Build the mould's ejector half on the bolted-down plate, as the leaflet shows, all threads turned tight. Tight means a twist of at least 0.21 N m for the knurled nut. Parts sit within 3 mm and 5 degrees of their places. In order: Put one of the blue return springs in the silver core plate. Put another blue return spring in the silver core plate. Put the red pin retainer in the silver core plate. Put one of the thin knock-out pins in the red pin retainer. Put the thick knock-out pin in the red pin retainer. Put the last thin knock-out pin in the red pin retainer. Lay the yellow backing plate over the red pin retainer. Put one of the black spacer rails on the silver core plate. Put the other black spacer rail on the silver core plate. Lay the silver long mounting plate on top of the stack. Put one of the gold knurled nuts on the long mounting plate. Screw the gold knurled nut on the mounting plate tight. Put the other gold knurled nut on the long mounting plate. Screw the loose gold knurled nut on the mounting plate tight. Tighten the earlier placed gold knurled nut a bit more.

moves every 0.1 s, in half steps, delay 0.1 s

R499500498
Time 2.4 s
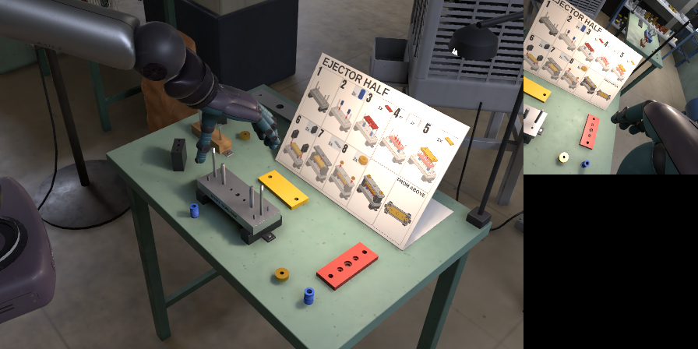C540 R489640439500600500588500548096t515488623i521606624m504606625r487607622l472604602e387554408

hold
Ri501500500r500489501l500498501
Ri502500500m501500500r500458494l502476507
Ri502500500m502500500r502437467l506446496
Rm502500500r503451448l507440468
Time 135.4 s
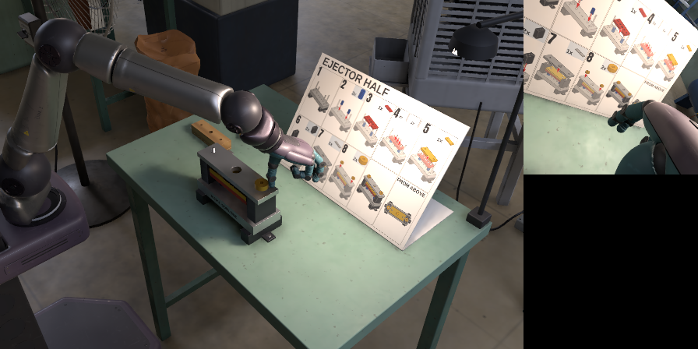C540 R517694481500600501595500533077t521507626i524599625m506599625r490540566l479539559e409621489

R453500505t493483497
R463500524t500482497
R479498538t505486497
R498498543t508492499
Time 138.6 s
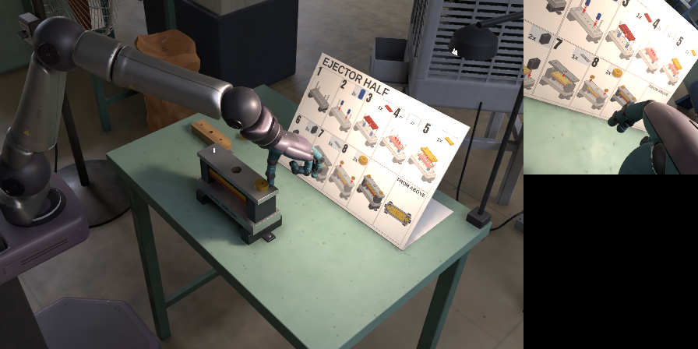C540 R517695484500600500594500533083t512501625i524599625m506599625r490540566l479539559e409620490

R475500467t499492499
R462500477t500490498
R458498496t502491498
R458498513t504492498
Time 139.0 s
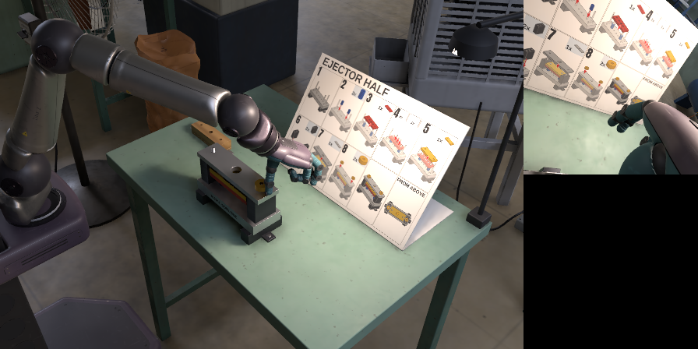C540 R515695479500600500594500533086t509498625i524599625m506599625r490540566l479539559e408620488

R461498517t506496499
R463498510t507499500
R458496496502500500500t504501501
R448492486506500499500t501503501
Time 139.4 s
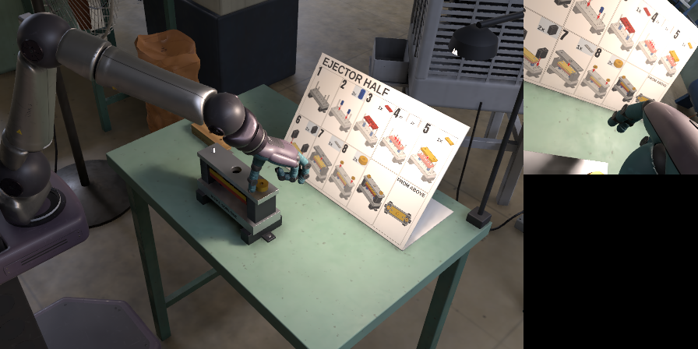C540 R509695480500600500594500533094t515490623i524599625m506599625r490540566l479539559e402617489

R450490484508500500500
R466492488t499503501
hold
hold
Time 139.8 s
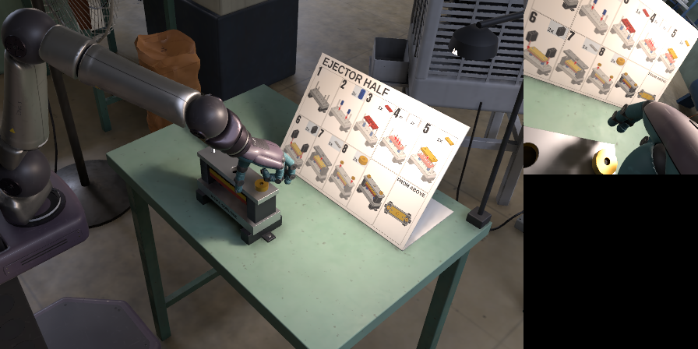C540 R501693478500600504594499533091t516493624i524599625m506599625r490540566l479539559e396615488

hold
R524504530496500501500
R546506556492500500500
R553508552
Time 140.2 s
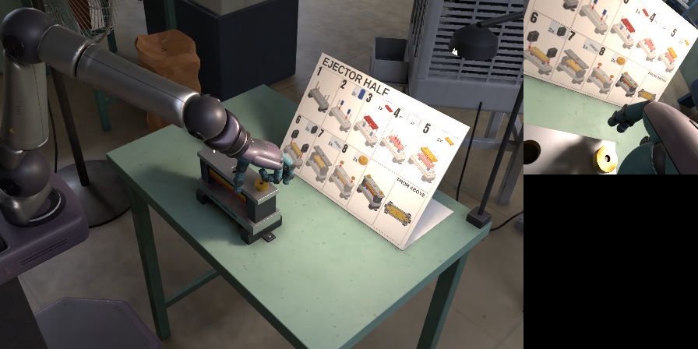C540 R502693479500600504594499533090t515494625i524599625m506599625r490540566l479539559e396615488

R545504525
R537500507498502500500
R535498506
R536500504
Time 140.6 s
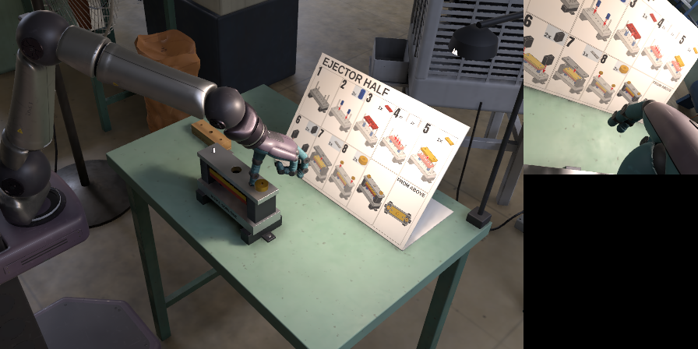C540 R510695485499600500594500533091t517493624i524599625m506599625r490540566l479539559e402618490

R538498495
R532500477t495505501
R523498464t493505501
R505500454t489504500
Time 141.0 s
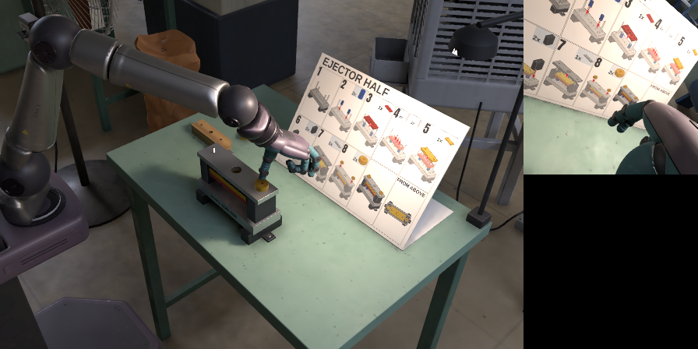C540 R516695486499600501595501532092t522492624i524599625m506599625r490540566l479539559e408620490

R489500452t487501499
R470500464t488496498
R459500476t491490497
R461498481t496489498
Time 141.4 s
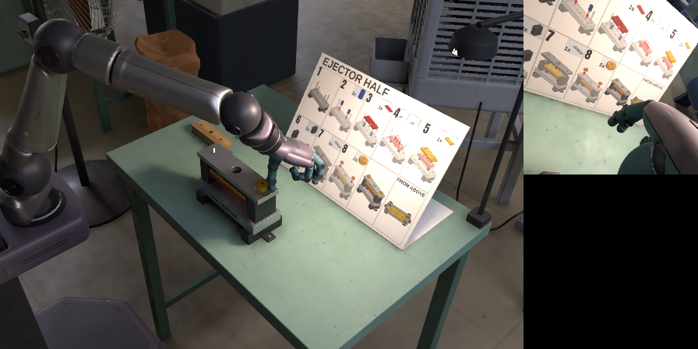C540 R516695479500600500595500532081t512503625i524599625m506599625r490540566l479539559e408620488

R466498480t501491498
R447494491506500499500t506498500
R422490508510500500500t507501501
R429490514
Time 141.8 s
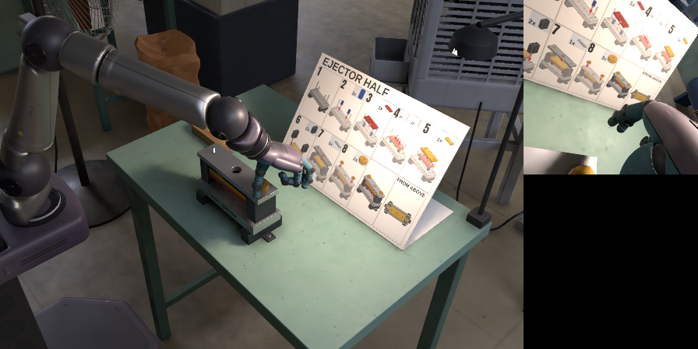C540 R510695476500600501595500532092t510492623i524599625m506599625r490540566l479539559e404618487

hold
R483498504
hold
hold
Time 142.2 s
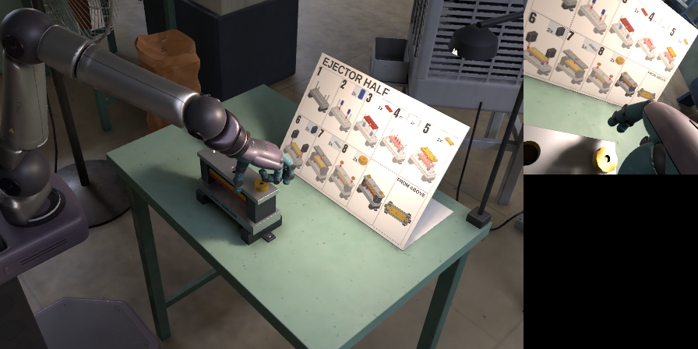C540 R501693478500600505595499532090t515494624i524599625m506599625r490540566l479539559e396615488

hold
R498500500500488500500t500513500i500488500m500488500
R498500500500478500500
R498500500500468500500t500511500i500489500m500489500
R499500498500464500500t500511500i500488500m500488500
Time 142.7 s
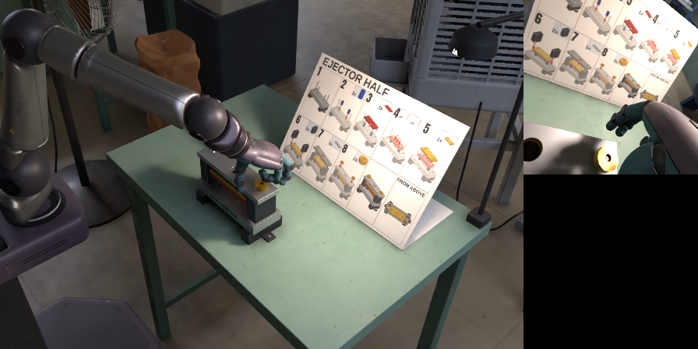C540 R501694478499600504593499537070t515504625i524589625m506590626r490540566l479539559e397616487

R498500500500460500500t500512500i500488500m500488500
R500500500502458500500t500510500i500488500m500488500
R498500500502458500500t500509500i500488500m500487500
R498500500500458498500t500509500i500488500m500487500
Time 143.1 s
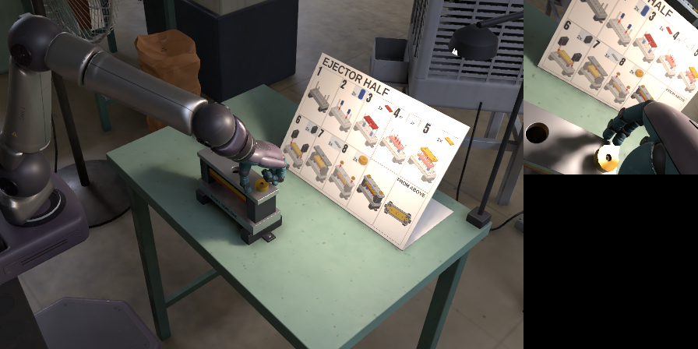C540 R501694478498600504583499556043t515517625i524575626m506576626r490540566l479539559e401617484

R499500498498462493500t500510500i500488500m500488500
R498500500496466491500t500511500i500494500m500497500
R496500499496476491500t500501499i499498499m500498498
Rt501512496i498492497m500493496r500500498l500500499
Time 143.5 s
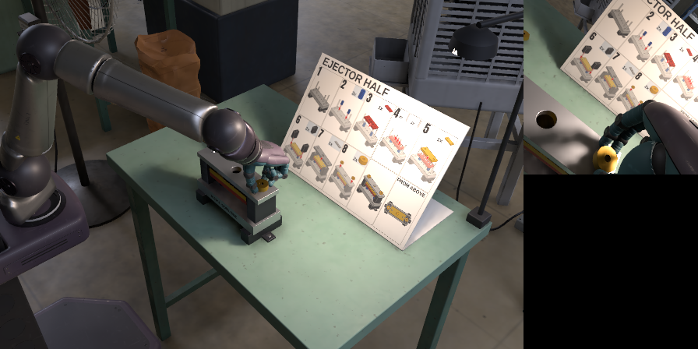C540 R501694478500600503568498573023t515526625i524564626m506564627r490540566l479539559e405619481

Rt502522492i498486495m499487494r500500497l500500497
Rt502526490i498484494m499486494r500500497
Rt502527490i497484494m499486494r500500497l501501497
Ri497484494r500500497
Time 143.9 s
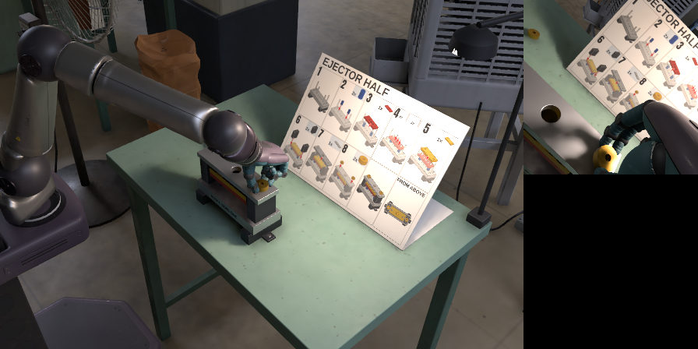C540 R501694478502600502563497577021t515528624i524564625m506563625r490540563l479539557e405620480

Rt502519494i498488496m500490496r500500497l501501498
Rt502517494i498489496m501491496r500500497l500500498
Rl500500498
Rt502519494i498488496m500490496r500501497l500500498
